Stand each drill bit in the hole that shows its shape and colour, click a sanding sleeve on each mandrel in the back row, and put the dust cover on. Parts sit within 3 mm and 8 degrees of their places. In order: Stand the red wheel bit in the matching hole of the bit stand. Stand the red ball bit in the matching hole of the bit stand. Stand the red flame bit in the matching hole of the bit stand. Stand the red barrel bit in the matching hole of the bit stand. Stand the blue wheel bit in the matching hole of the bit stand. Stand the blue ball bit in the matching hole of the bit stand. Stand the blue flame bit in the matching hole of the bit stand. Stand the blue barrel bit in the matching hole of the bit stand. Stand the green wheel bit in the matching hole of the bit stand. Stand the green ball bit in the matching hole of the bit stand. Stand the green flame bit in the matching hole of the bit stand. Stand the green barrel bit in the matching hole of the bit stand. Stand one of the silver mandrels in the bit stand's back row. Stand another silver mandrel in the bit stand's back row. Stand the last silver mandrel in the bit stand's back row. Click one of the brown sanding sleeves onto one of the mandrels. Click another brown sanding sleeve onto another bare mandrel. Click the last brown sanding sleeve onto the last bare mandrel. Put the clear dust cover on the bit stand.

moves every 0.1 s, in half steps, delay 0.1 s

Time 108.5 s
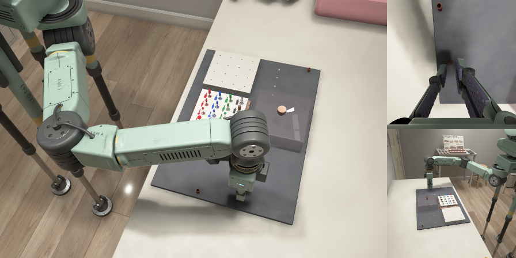C557 R520702336500600501531499595018e431653343

hold
R500516500498500501497
R502530499
R502532499500500500500
R500518500
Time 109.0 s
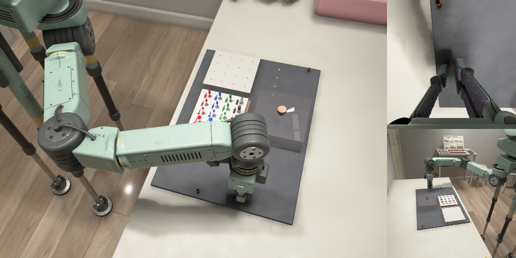C557 R520706336500600500531500595015e431655343

R498508501
R500502500
hold
R500500500500500500492
R500500500500500500492
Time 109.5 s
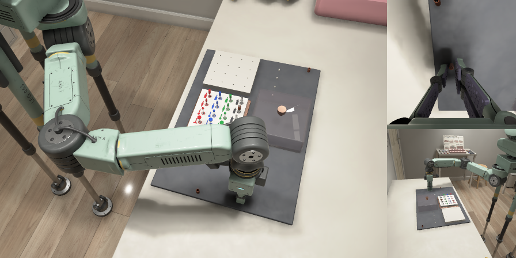C557 R520707336500600500531500595015e430656343

R500500500500500500493
R500500500500500500490
hold
hold
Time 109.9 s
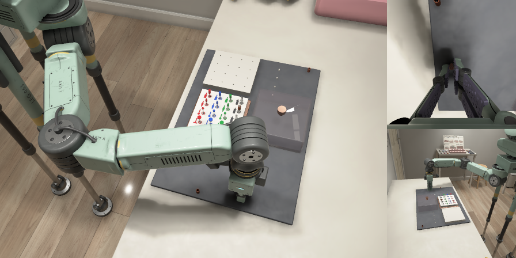C557 R520707336500600500531500595007e430656343

hold
hold
R500498500
R500482500
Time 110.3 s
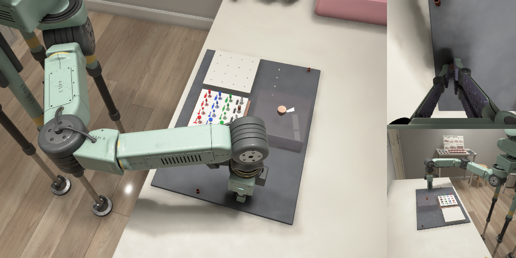C557 R520707336500600500531500595007e430656343

R501464502
R501442516
R502432535
R503434562
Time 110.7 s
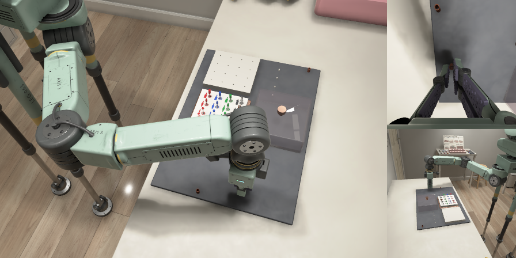C557 R520699338500600500531500595007e431653343

R501448581
R501468598
R503484601
R503494603
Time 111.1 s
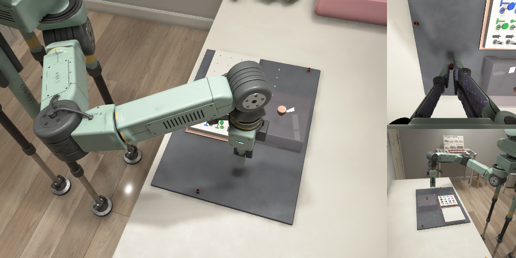C557 R520690353500600499531500595007e432646344

R504498605
R501504598
R502506591
R502508577
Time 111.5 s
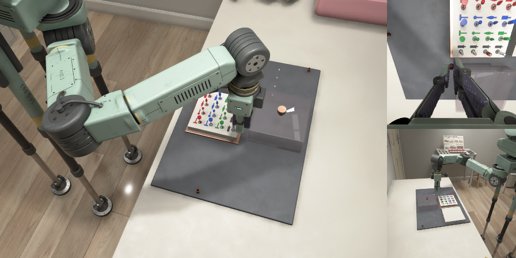C557 R521689376500600499531501595007e436645346

R502508558
R501508537
R500506521
R500504508
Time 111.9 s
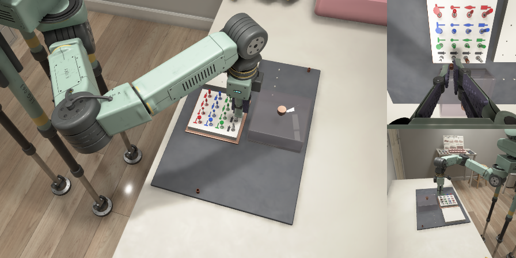C557 R521691387500600500531500595007e441645348

hold
hold
hold
R500512500
R500522500
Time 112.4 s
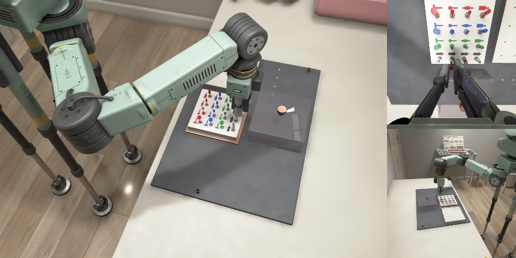C557 R521691388500600500531500595007e441645348

R500524500
R500518500
R500516500
R500518500
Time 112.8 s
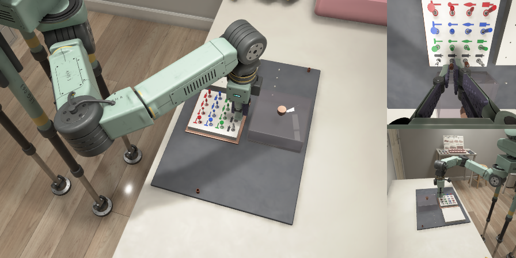C557 R521696388500600500531500595007e441647347

R500518500
R500516500
hold
hold
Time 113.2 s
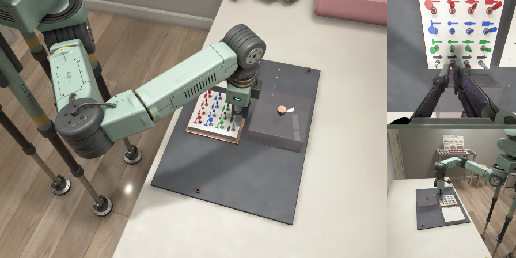C557 R521698388500600500531500595007e441648347

R500498500
R500492500
R500490500
hold
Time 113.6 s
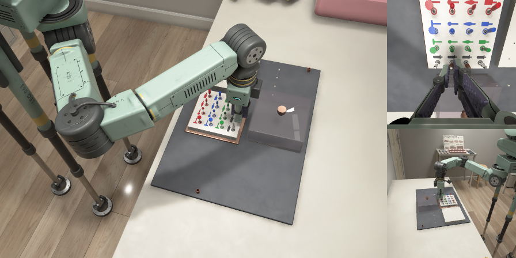C557 R521698388500600500531500595007e441648347

hold
hold
R500504500
R500508500500500500514
R500508500500500500511
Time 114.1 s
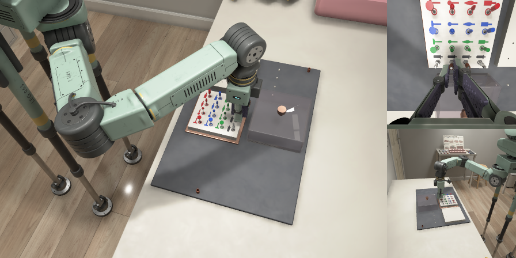C557 R521698388500600500531500595007e441648347

hold
hold
R500496500
R500478500
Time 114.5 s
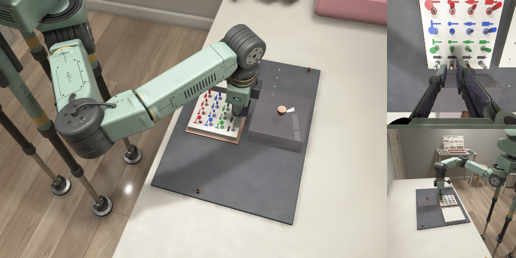C557 R521698388500600500531500595018e441648347

R498460494
R483462470
R466474439
R454488415
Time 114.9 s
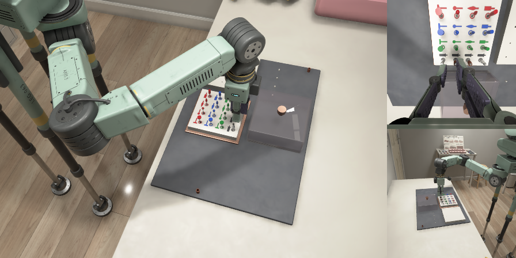C557 R519692384500600500531500595018e439646347

R450496406
R449500403
R449500403
R447500405
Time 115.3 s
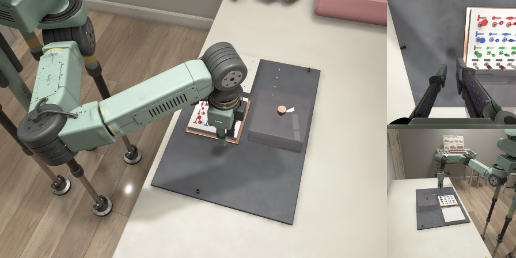C557 R509691364500600500531500595018e424647343

R450502406
R450510408
R455520417
R466536441
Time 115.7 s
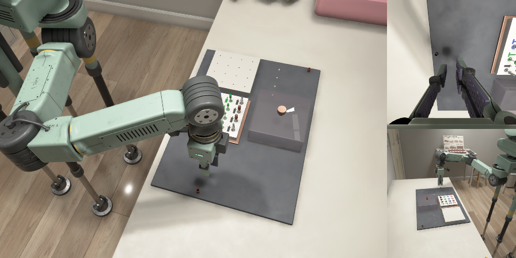C557 R498692345500600501531499595018e411650341

R482548466
R494546487
R498534494
R500514500
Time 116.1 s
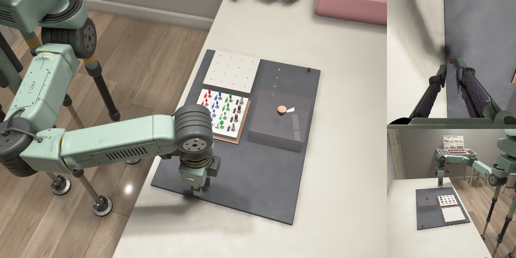C557 R495701339500600500531500595018e406655341

R500504500
hold
hold
R500516500500500500497
R500532500
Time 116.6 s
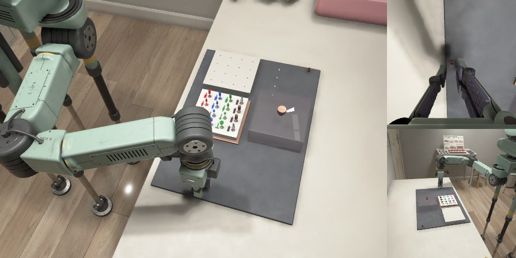C557 R495702339500600500531500595018e405655341

R500530500
R501518502
hold
hold
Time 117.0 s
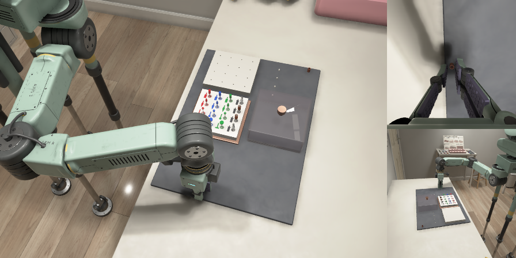C557 R495707339500600500531500595015e405658341

R500500500
R500500500500500500485
hold
hold
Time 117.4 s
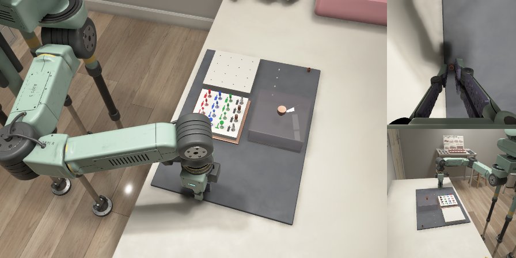C557 R495707339500600500531500595011e405658341

hold
hold
hold
hold
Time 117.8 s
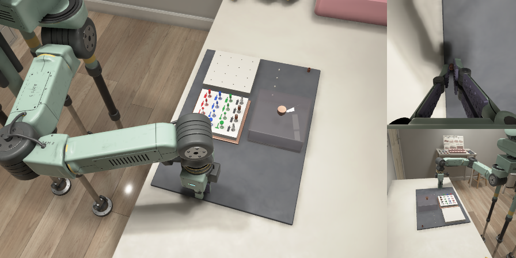C557 R495707339500600500531500595007e405658341

hold
R500488500
R500464500
R508440514
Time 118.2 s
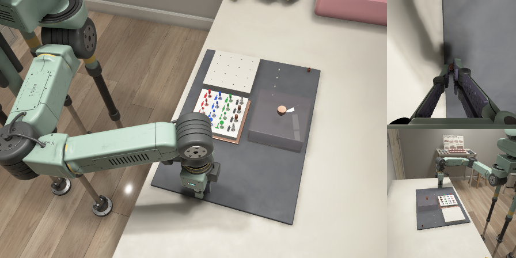C557 R495706339500600500531500595007e405658341

R521426538
R537430562
R547448582
R555470594e558444512
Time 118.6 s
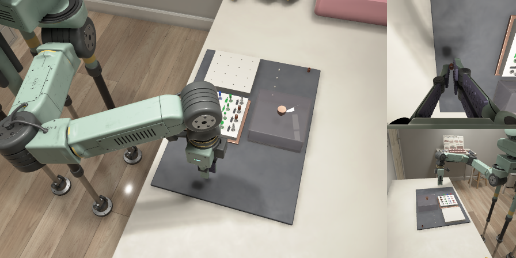C557 R500692348500600500531500595007e410650341

R558486598e561446516
R555496594
R551504589
R546506578
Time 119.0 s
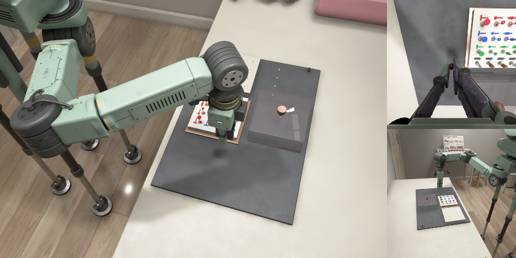C557 R511689368499600500531500595007e423641344

R536508565
R526508545
R514508525
R508506512
